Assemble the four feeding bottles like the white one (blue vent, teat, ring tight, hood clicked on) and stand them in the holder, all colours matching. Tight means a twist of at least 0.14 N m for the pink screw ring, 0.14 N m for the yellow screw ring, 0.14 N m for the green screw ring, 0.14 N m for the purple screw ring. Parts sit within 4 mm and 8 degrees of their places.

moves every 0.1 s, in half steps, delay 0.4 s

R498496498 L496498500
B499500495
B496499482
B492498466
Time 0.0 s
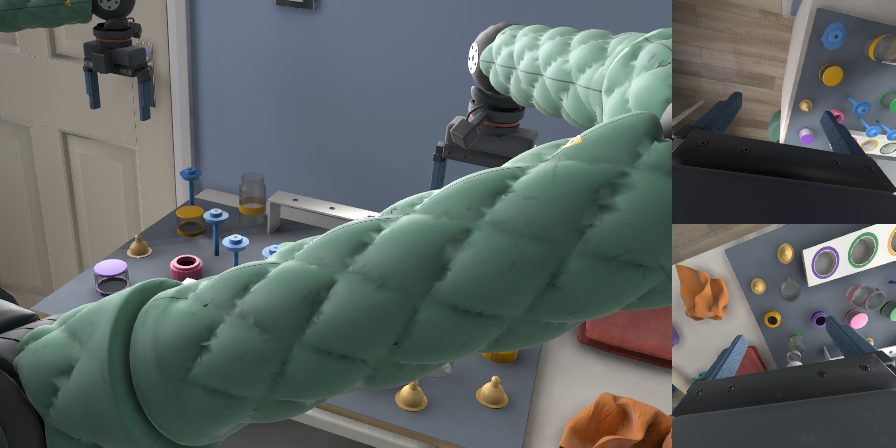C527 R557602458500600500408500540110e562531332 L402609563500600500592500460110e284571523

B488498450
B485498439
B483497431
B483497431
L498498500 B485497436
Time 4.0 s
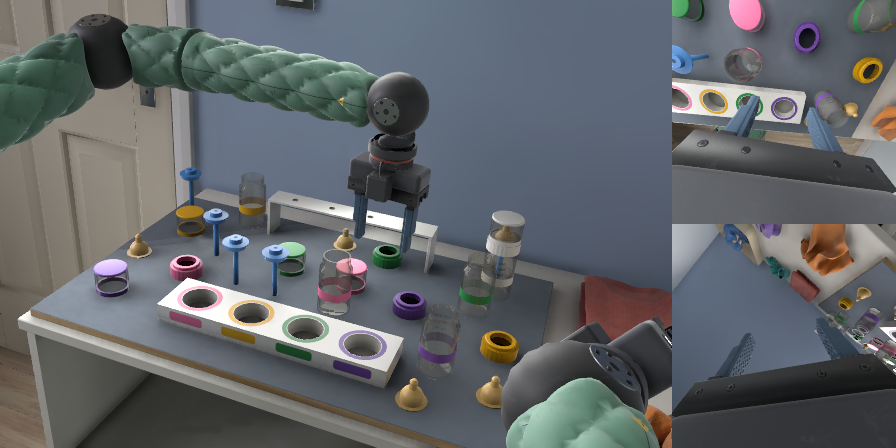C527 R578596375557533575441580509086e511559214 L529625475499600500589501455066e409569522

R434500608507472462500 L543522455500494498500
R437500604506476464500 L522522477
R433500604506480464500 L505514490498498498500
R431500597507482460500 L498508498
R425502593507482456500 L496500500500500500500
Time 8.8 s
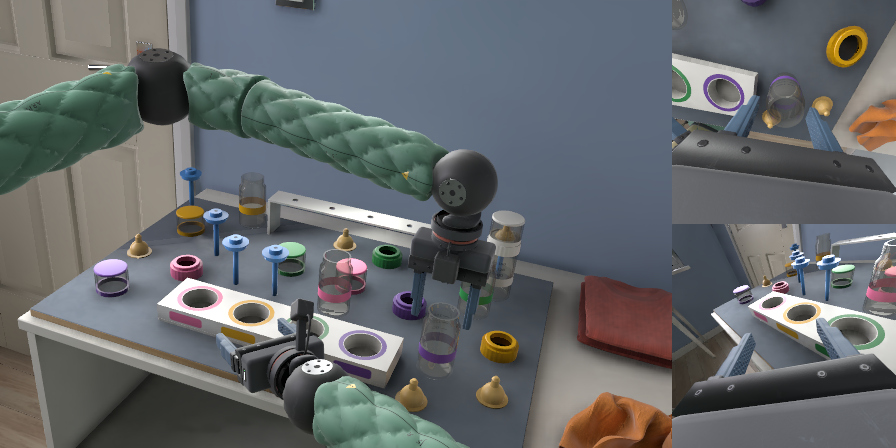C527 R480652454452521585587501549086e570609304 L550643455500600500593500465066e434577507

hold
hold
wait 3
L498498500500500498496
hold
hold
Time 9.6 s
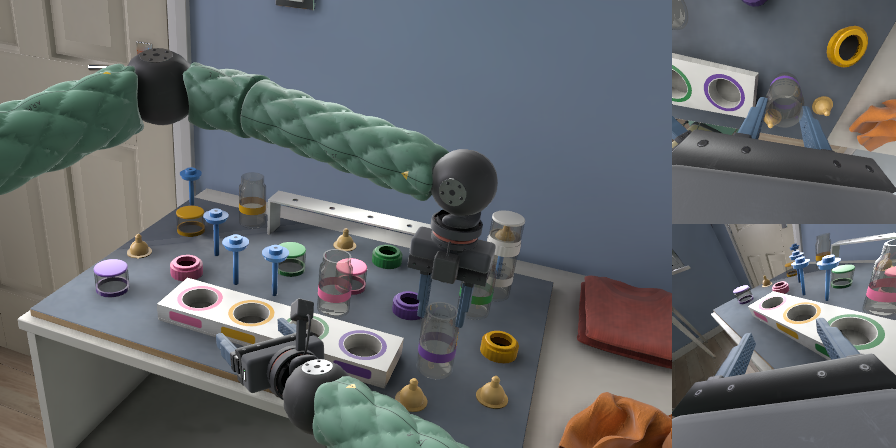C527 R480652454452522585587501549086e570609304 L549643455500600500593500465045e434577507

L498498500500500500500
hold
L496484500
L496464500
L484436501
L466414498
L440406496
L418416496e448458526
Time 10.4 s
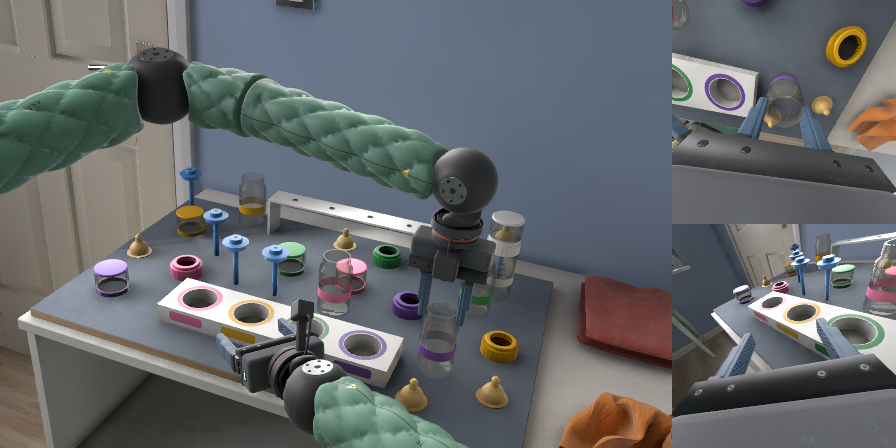C527 R480653454452521585587501549086e570609304 L549642455500600500593500464045e434576507

L402434495
L396444495
L396448495
L392448495
L392454493e430478529
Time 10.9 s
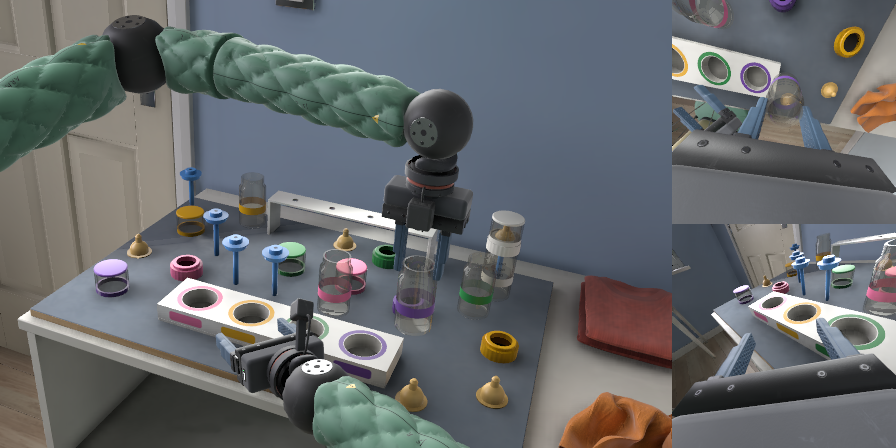C527 R480652454452521585587500549086e570609304 L539623455501600500593500465045e425566511

L390460492
L386478494
L386504494
L396534495
L408562496e446534530
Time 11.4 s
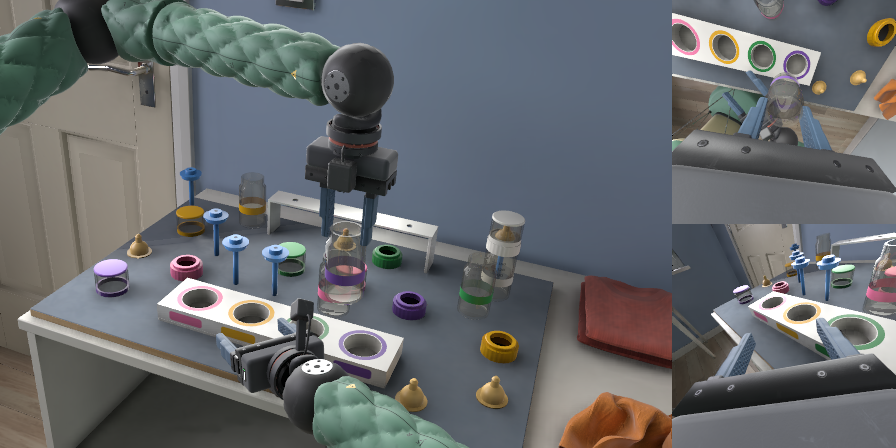C527 R480652454452522585587501549086e570610303 L509609452501600500593500464045e405558520

L434588497e466544526
L464602498e491554519
L486600497e507562517
L496584500e511552511
L496562500e510538507
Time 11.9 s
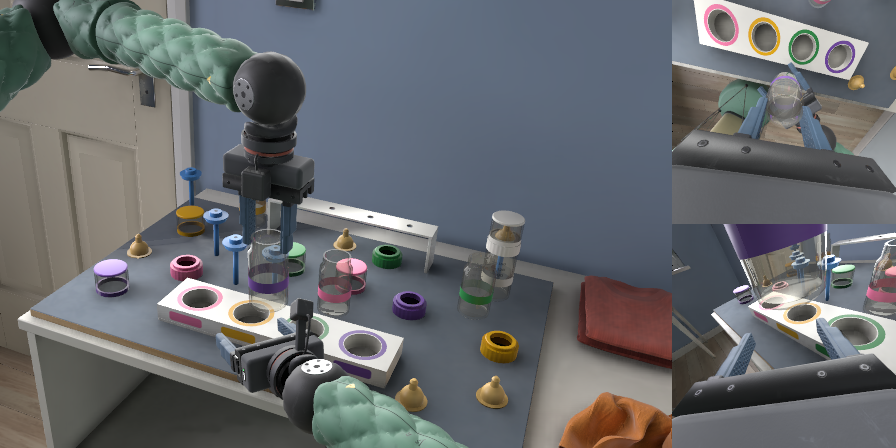C527 R480652454452522585587501549086e570610303 L484616451500600500593500465045e386559528

L496548500
L496530500
L498516500
L498506500
hold
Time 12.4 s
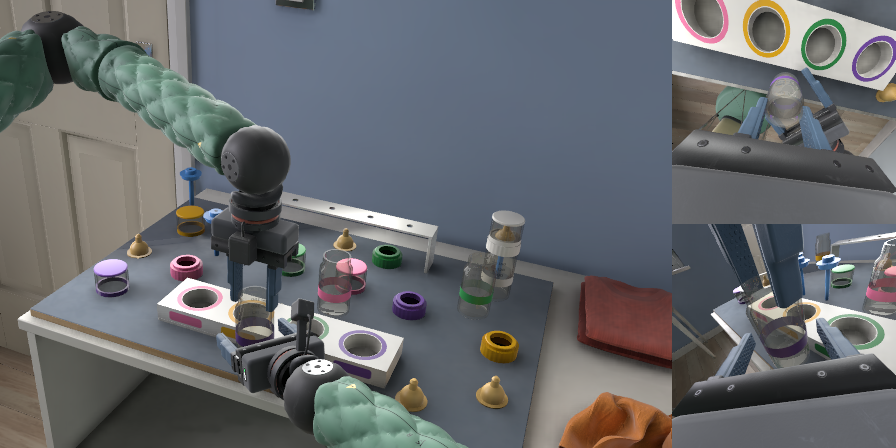C527 R480653454452522585587501549086e570610303 L481638451500600500593500465045e385570531

hold
R498496500500500498464 L498496500500500500520
hold
hold
hold
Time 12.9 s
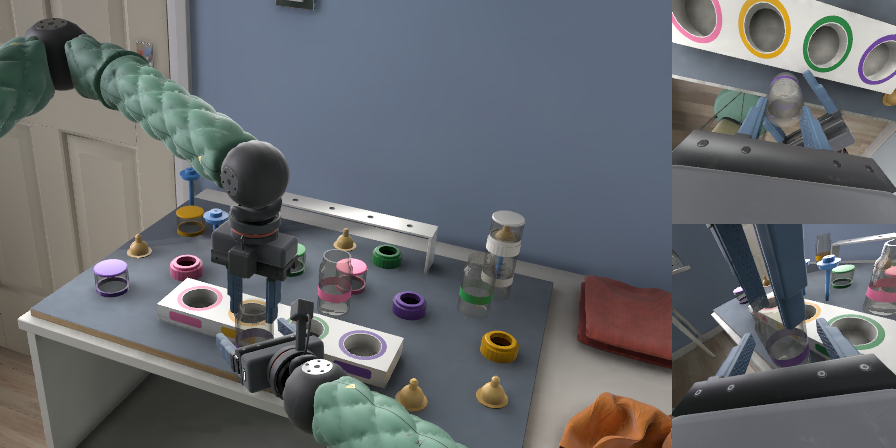C527 R480652454452521585587501549086e570610303 L481643451500600500593500465045e386573532

hold
hold
hold
R496498500500500500495
hold
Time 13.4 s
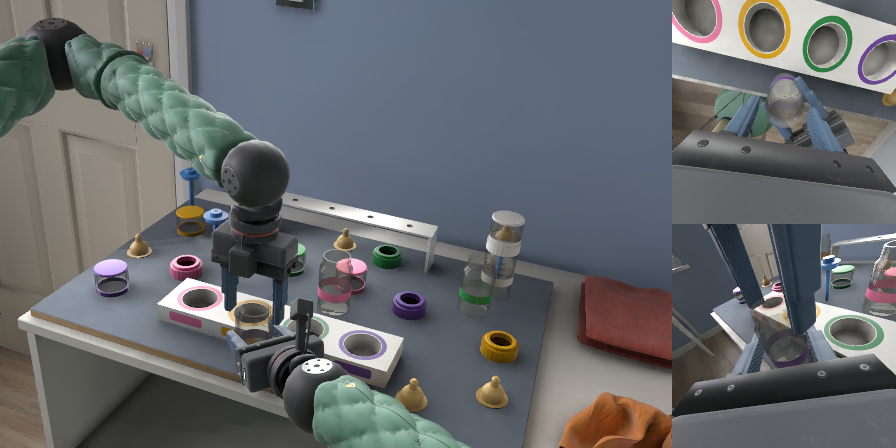C527 R480652454452522585587500549055e570609303 L481643451500600500593500465065e386573532

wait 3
L496478504
L493458514
L481454547
L468466582500500500476e425502519
L461480606e408512522
L460488612e406516520
L462492612e411518516
L462490612e415520512
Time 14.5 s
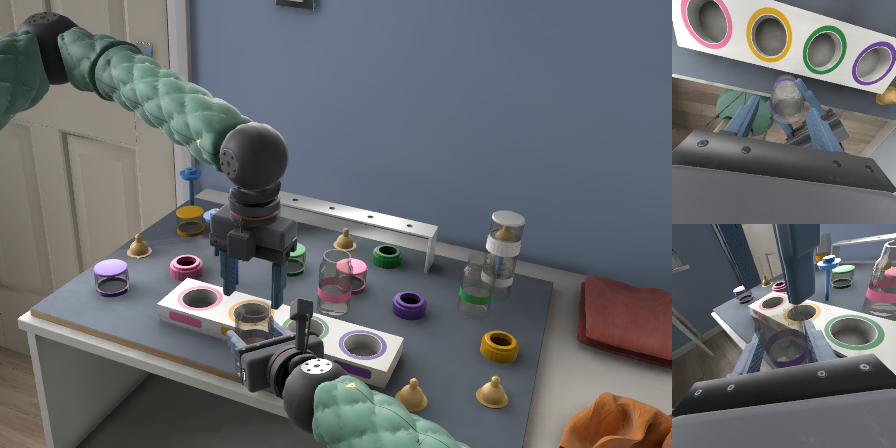C527 R480652453452522585587500549055e570609304 L480637455500600500593500464065e381571533

L462492610e421518509
L460494610
L460492610
L462492610
L462492610e440516500
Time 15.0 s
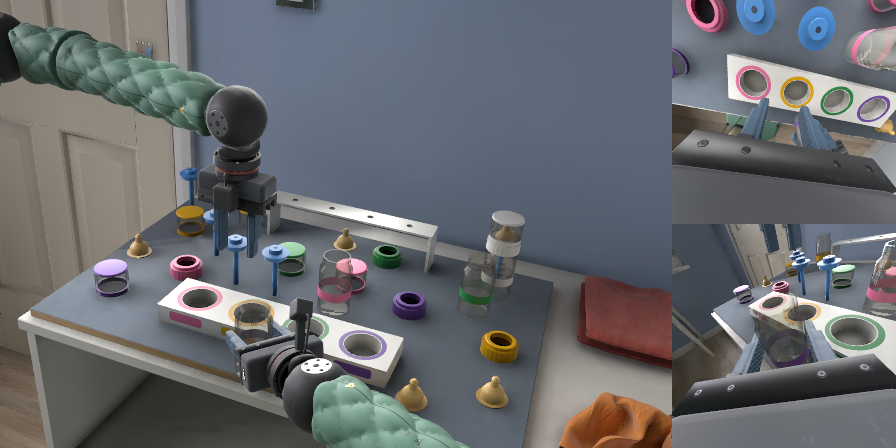C527 R479652454452522585587500549055e570609303 L470633483500600500593500464041e356574537

L462492608e448514498
L465494604e458510497
L470502590
R500498500 L478512563
L486520535
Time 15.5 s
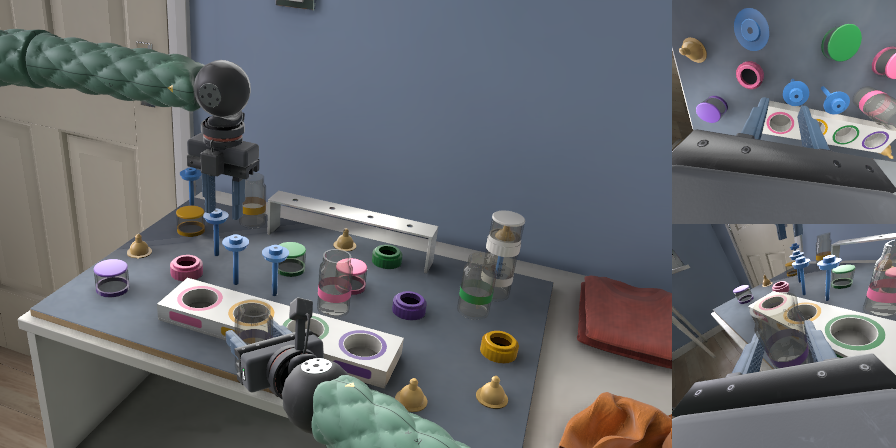C527 R479652454452522585587500549055e570609303 L460632511500600500593500464041e336578537

L495516514
L498510502
hold
hold
hold
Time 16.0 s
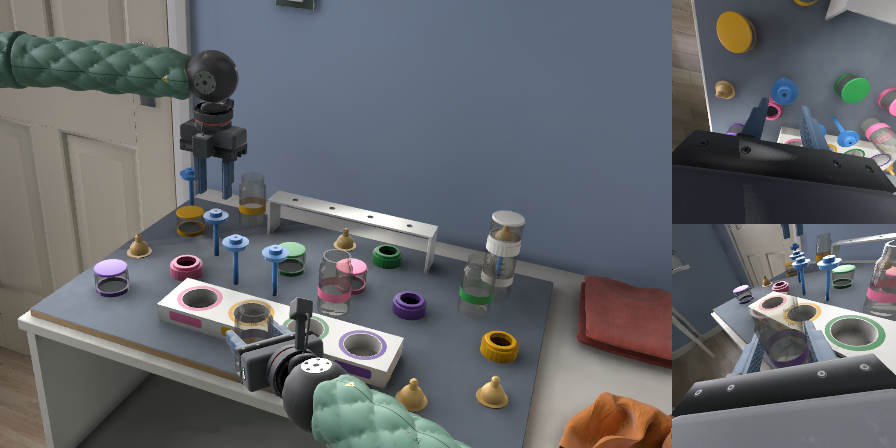C527 R479652454452522585587500549055e570609303 L453634532500600500594500465041e327581536

hold
L500498498
L502498496
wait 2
L500496498
hold
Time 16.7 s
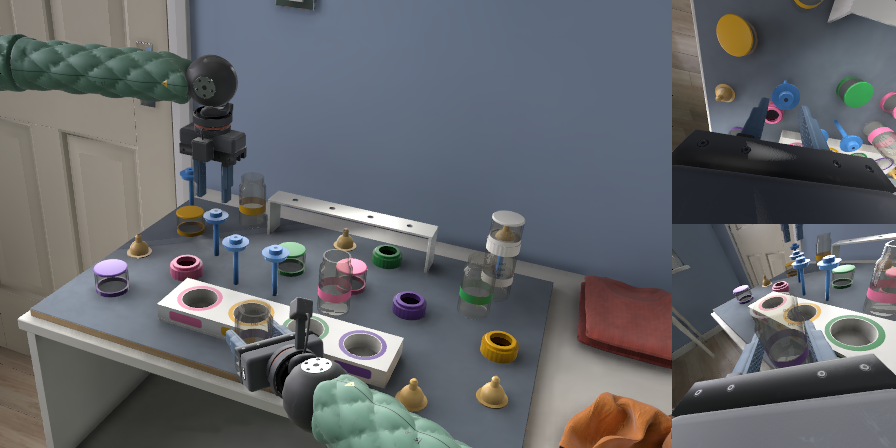C527 R479652454452522585587500549055e570609303 L453636532500600500594500465041e326582536

L500498498
L500512498
L500526498
L500532498
L500526498
L500518498
L500508498
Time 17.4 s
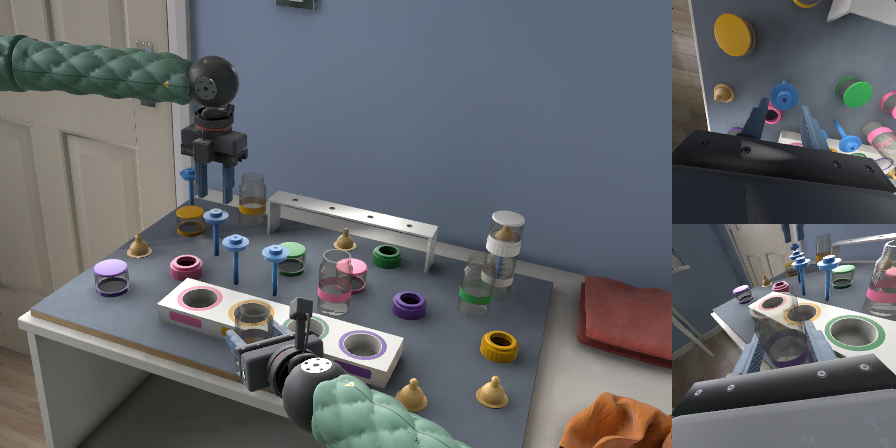C527 R479652454452522585587500549055e570609303 L453637532500600500594500465041e327582537

hold
L498498498
L498498498500500500477
hold
L500496498
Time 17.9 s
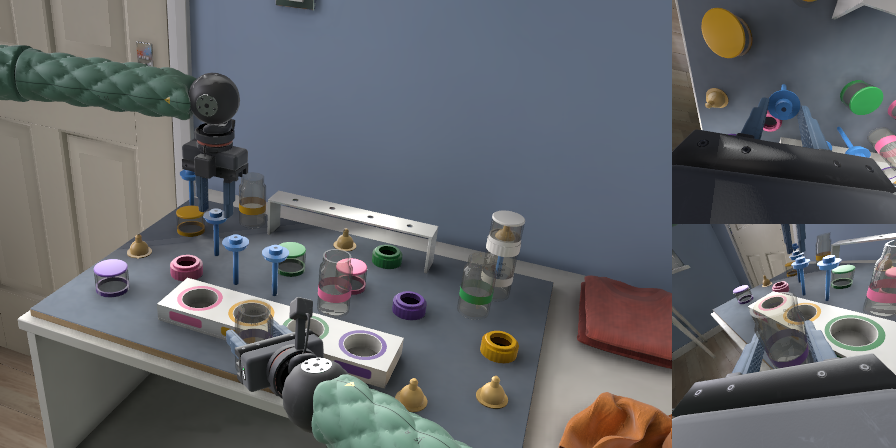C527 R479652454452522585587500549055e570609303 L454644532500600500594500465041e327585537

hold
hold
L498496498500500500496
hold
hold
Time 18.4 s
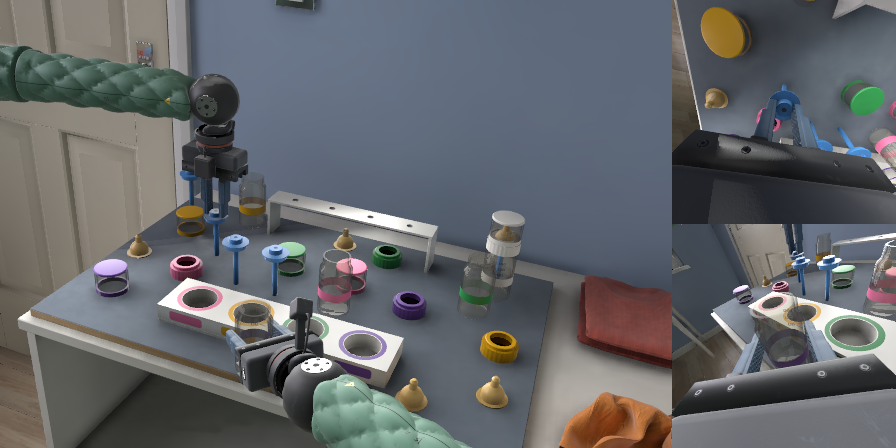C527 R479652454452522585587500549055e570609303 L453644532500600500594500465022e327585537

hold
L500476498e510490501
L500452496e512478499
L505420482
L510404465
L516400447
L521404433e540460499
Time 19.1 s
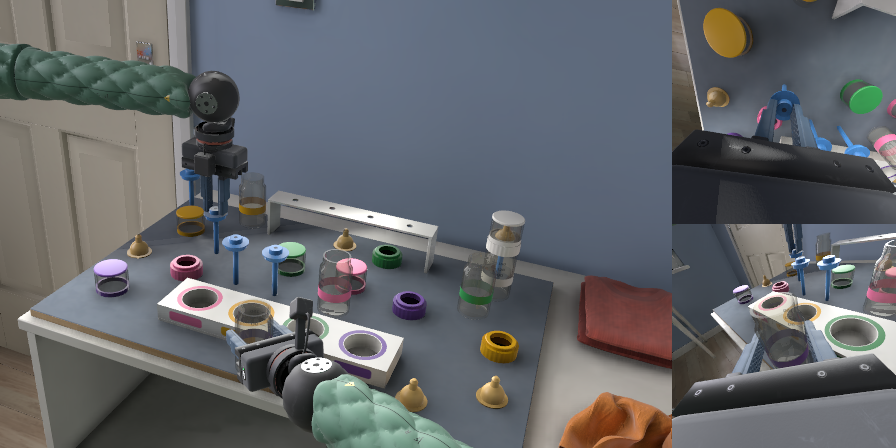C527 R479652454452522585587500549055e570609303 L453641532500600500594500465021e327585537

L523416423e546456497
L526418416e552456496
L531440406e558462496
L533460396
L534478392
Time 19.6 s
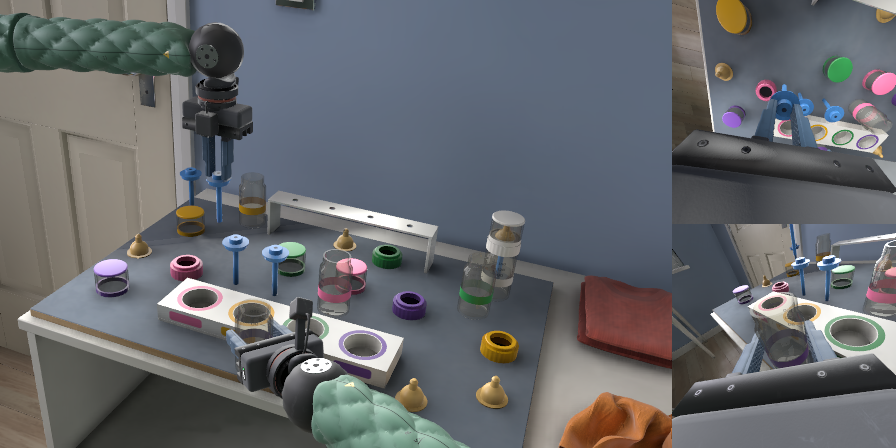C527 R479652454452522585587500549055e570610303 L457621522500600500594500465021e331575536

L534488388
L534492390e577478493
L534492388e583472488
L534490388e587472484
L534492390e587476482
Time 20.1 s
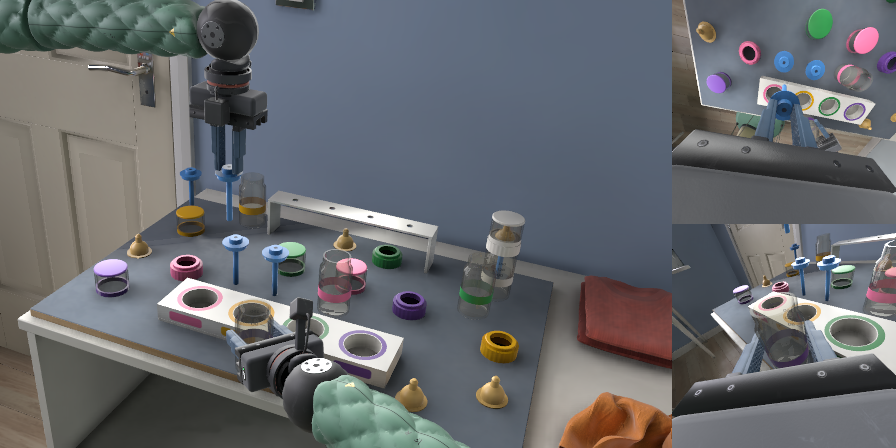C527 R479652454452522585587500549055e570610303 L466607495500600500594501465021e345565535

L534492390e590476478
L531500394e588482478
L526532412e581502484
L519566435e567524493
L508590466e544544505
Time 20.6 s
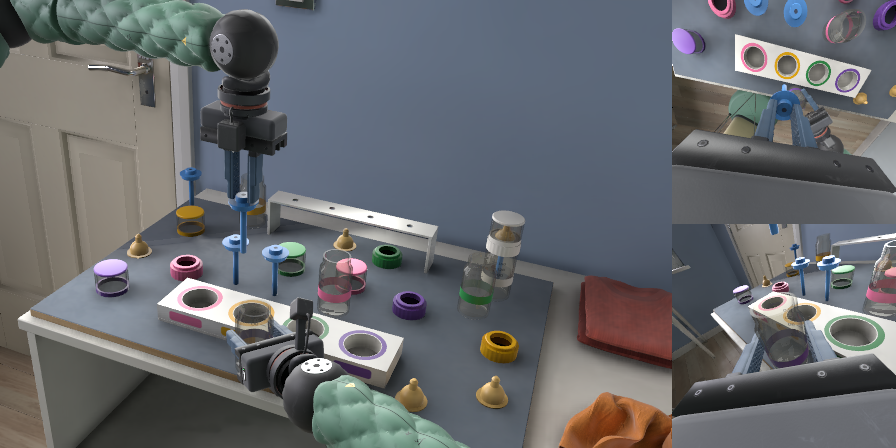C527 R480652454452522585587500549055e570610303 L476606467499600500594501465021e366557531

L501590488e525550510
L496572500e513544511
L496552500
L496528500
L498512500
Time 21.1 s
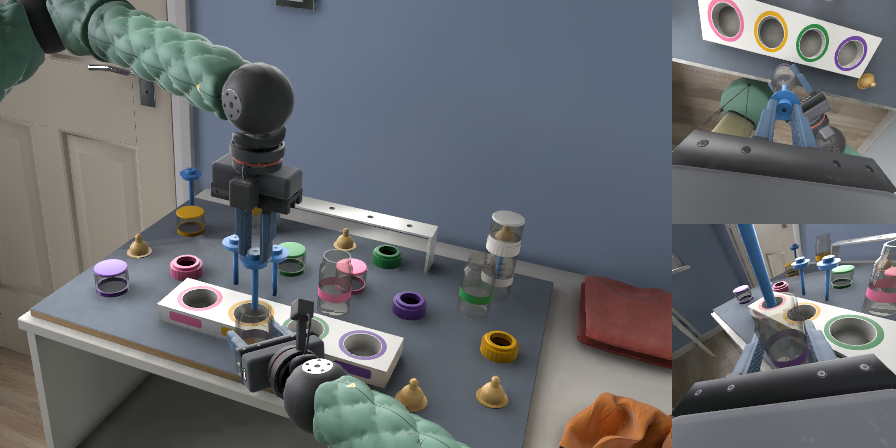C527 R480652454452522585587500549055e570609304 L481617450499600500593501464021e383557528

L498502500
hold
hold
hold
hold
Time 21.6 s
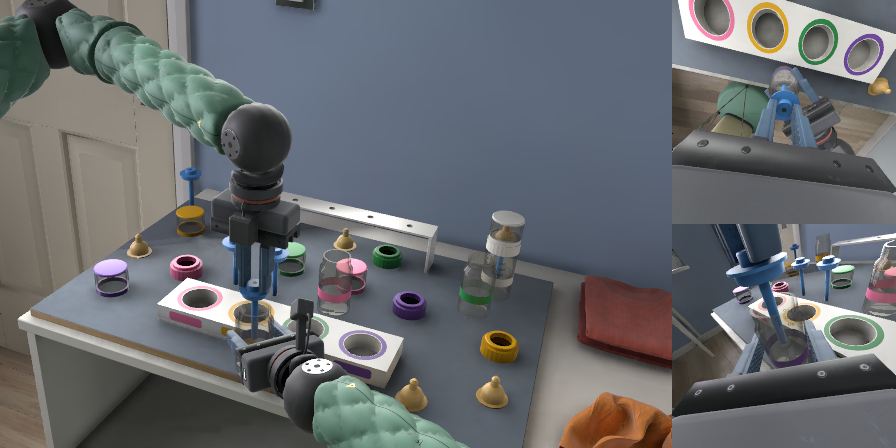C527 R480652454452522585587500549055e570609303 L481630449500600500593500465021e385564530

hold
L494498502
L494498504
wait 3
L498512498
L498526498
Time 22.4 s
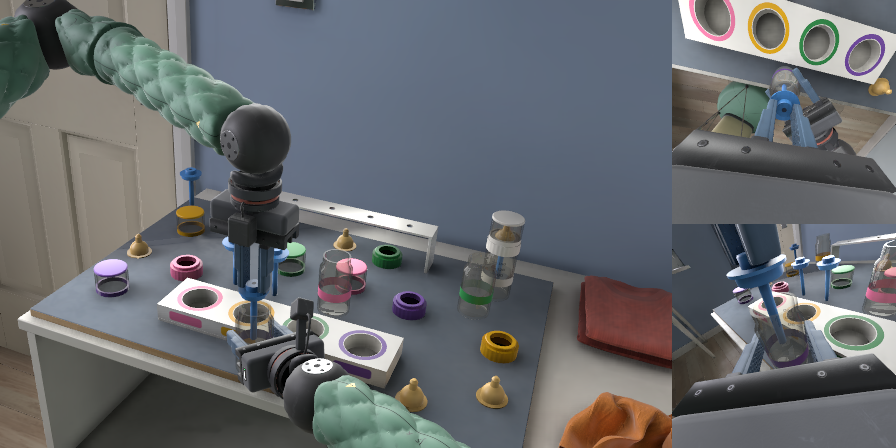C527 R480652454452522585587500549055e570609303 L481630450500600500593500465021e385564530

L496532500
L498526500
L498518500
L498510500500500498521
hold
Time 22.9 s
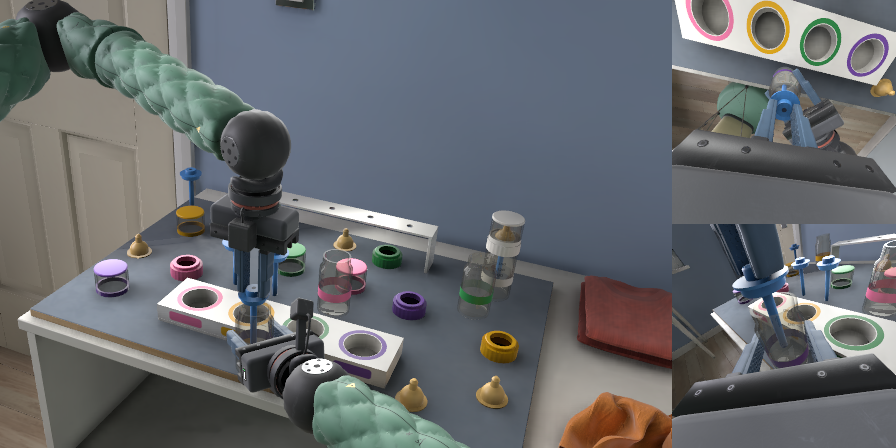C527 R480652454452522585587500549055e570609303 L481632450499600500593500465021e385566530

L496504498
hold
hold
hold
hold
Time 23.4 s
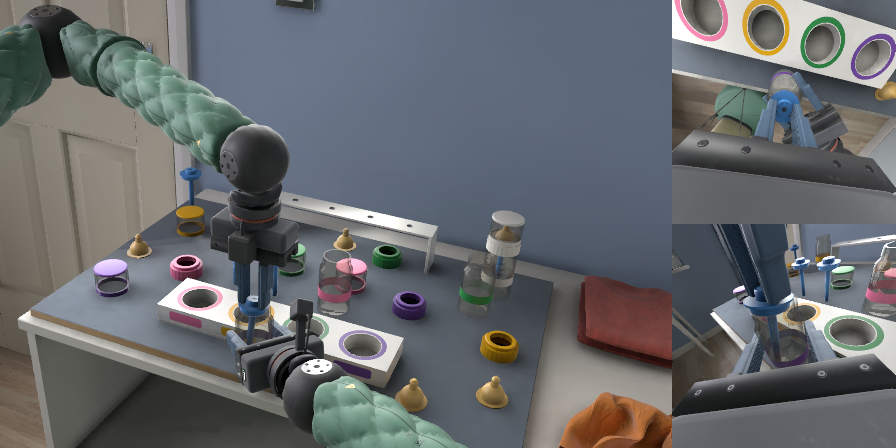C527 R480652454452521585587499549055e570610303 L481637450500600500594500465024e386568531

hold
L508484499e510492495
L526472498500500500490
L561476492
L593490488
L611504488
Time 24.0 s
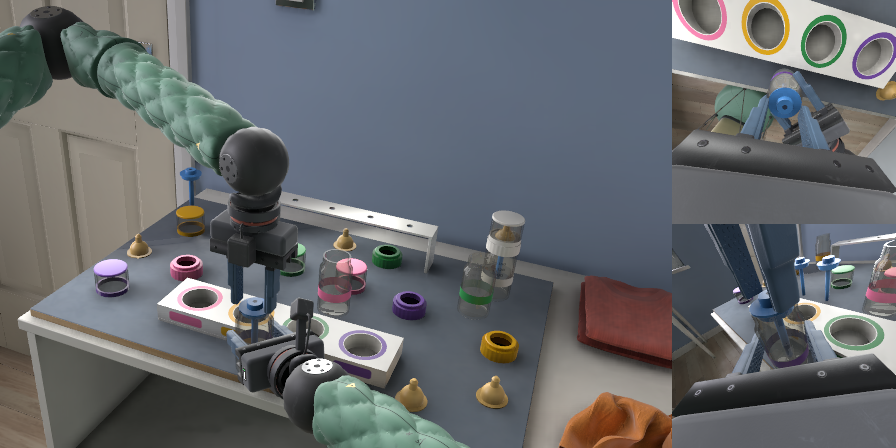C527 R480652454452522585587500549055e570609303 L481638450500600500593500465042e386568531

L613512488e599514459
L611518488
L611518486
L613520486
L611520488
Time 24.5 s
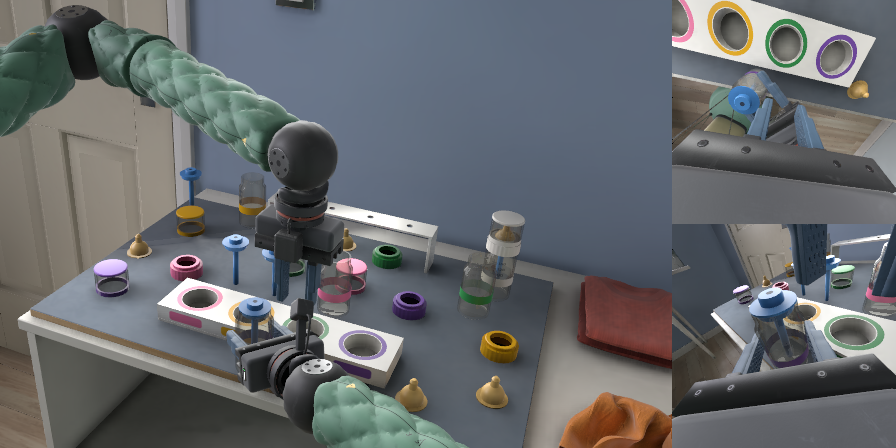C527 R480652454452522585587500549055e570610303 L499635448500600500593500465032e401567525

L613520488
L613520488e593530436
L611520488e589528432
L613520488
L605520487
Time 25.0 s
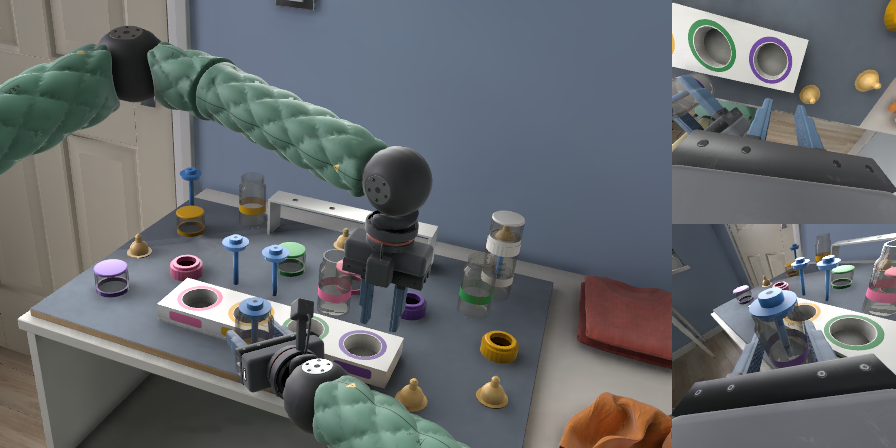C527 R480652454452522585587500549055e570609304 L529640445499600500593501465032e424571514

L597522489
L571524493
L540522497
L516516499
L504508500
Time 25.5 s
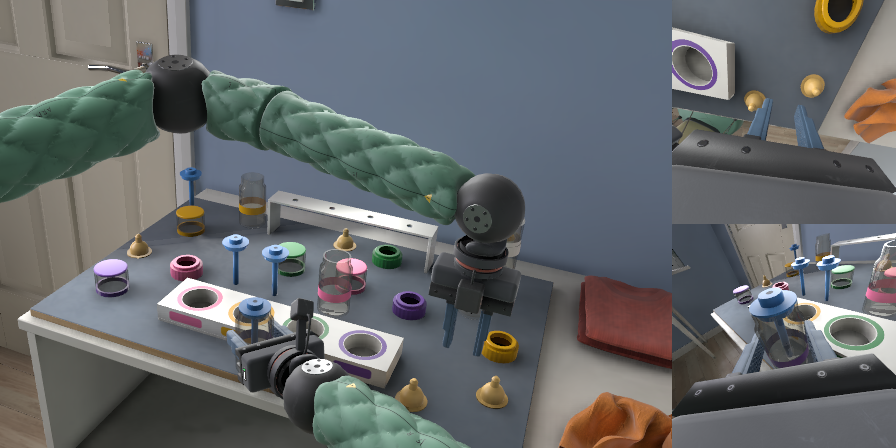C527 R480652454452521585587500549055e570609304 L556646442499600500594501465032e445578497

L498502500
hold
hold
hold
L498512500
